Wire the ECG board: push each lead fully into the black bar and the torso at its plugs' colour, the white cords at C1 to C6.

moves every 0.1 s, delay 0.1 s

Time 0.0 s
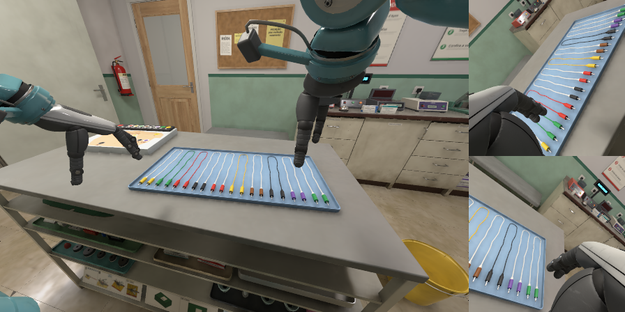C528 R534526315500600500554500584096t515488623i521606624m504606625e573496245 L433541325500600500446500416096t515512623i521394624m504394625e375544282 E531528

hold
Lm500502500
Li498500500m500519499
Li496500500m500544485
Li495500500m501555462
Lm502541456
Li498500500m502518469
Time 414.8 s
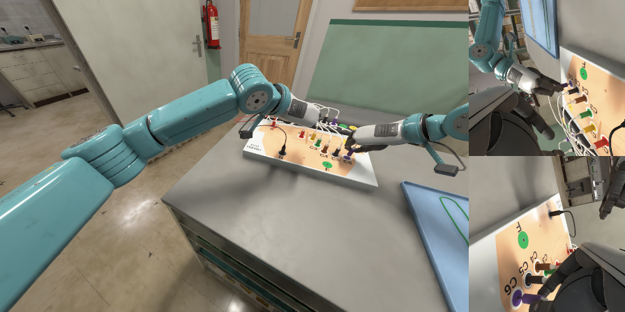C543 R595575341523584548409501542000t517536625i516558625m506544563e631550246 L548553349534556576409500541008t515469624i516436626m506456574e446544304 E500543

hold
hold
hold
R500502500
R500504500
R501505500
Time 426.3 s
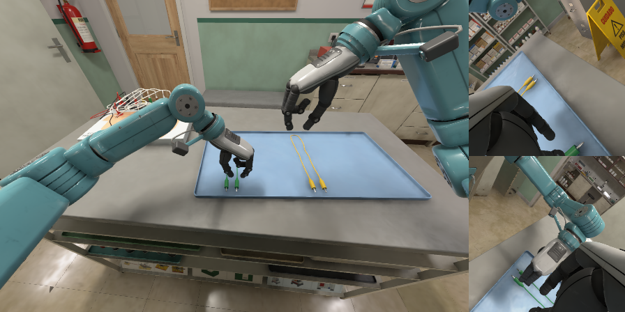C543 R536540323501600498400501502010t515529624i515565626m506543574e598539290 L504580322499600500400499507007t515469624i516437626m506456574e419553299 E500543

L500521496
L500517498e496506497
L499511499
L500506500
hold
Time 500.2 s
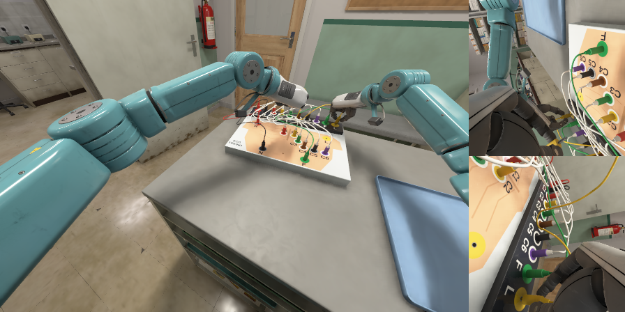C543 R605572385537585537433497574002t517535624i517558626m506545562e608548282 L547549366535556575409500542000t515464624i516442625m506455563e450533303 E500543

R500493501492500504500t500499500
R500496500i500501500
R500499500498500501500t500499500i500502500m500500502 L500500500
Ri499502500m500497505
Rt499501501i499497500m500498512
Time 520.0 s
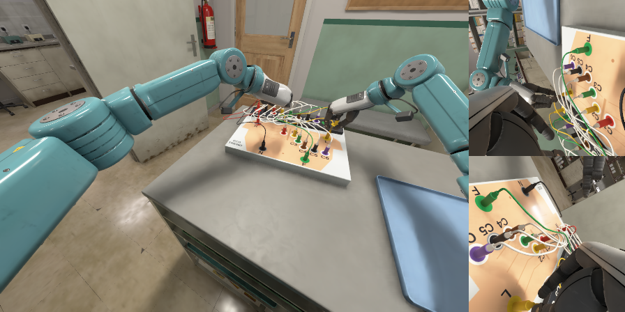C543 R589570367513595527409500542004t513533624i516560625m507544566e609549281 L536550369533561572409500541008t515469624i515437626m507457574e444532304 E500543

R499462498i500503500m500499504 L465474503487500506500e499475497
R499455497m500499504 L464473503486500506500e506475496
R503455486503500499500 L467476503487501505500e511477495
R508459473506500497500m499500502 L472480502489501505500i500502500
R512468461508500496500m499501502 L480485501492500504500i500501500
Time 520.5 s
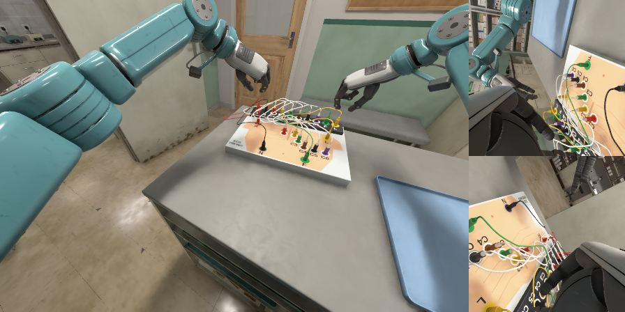C543 R590549362514594530409500542009t515529624i516564625m507542572e610539282 L518537371527578556409500542008t515469624i515437626m507457574e445521302 E500543

R513475454509500496500 L488490500495499502500
R514481452509500496500e534502458 L494496501
R513483455509500496500e530498457 L498499501499500501500
R511487461507500496500 L500500500
R509490469506499497500
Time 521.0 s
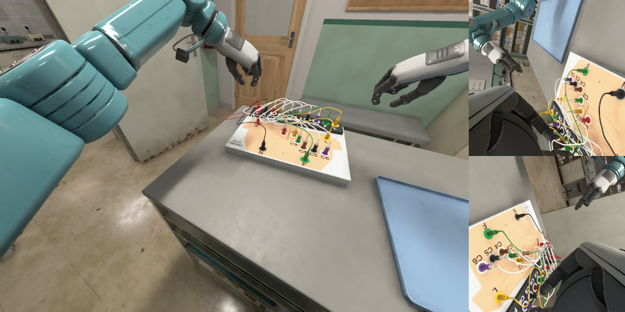C543 R596536339522586545410501543010t515529624i516565625m506543574e625540263 L513534371524583550409500542007t515469624i515438626m507457574e451516300 E500543

R506493479504499498500
R504495487502500499500
R502498494
hold
hold
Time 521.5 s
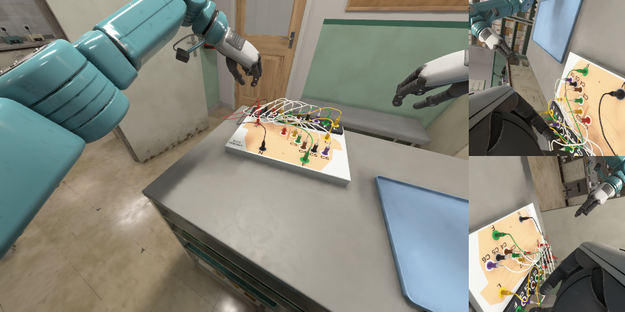C543 R598533331525583550409502542010t515529624i516565625m506543574e630539252 L513534371524583551409500542007t515469624i515438626m507457574e451515300 E500543

hold
hold
hold
hold
hold
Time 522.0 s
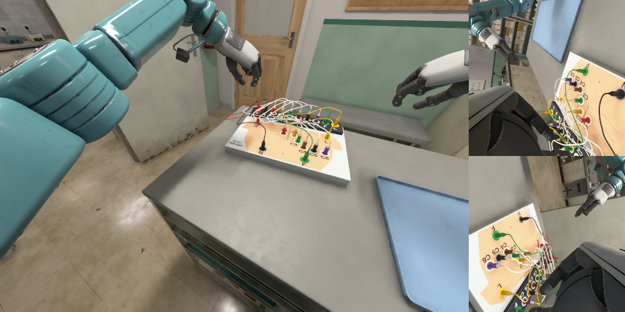C543 R598533331525583550409502542010t515529624i516565625m506543574e630539252 L513534371524583551409500542007t515469624i515438626m507457574e451515300 E500543

hold
hold
hold
hold
hold
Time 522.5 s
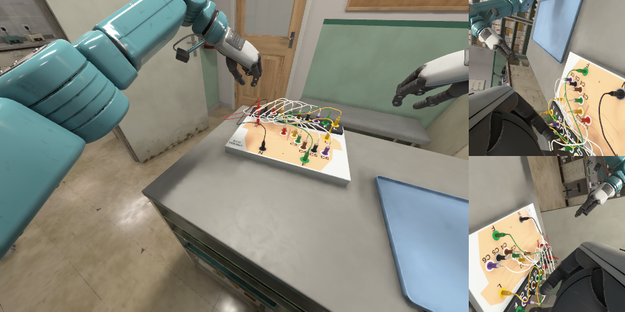C543 R598533331525583550409502542010t515529624i516565625m506543574e630539252 L513534371524583551409500542007t515469624i515438626m507457574e451515300 E500543

done
